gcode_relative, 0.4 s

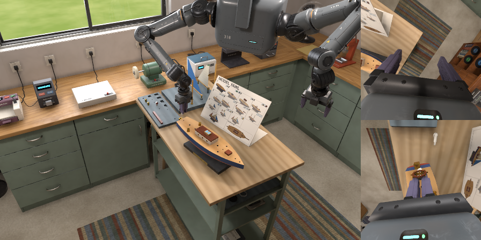R 217 -257 190, 0 0 -100, -91 41 0, 11. L 266 427 459, -34 5 -94, 21 98 -3, 94. Base. Camera 1525 402 1237, -71 -37 -61, -46 89 0

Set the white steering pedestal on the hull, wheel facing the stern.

T1 G91 G1 X41.9 Y80.6 Z-3.6 A0.2 B-0.1 C0.2 S0.0
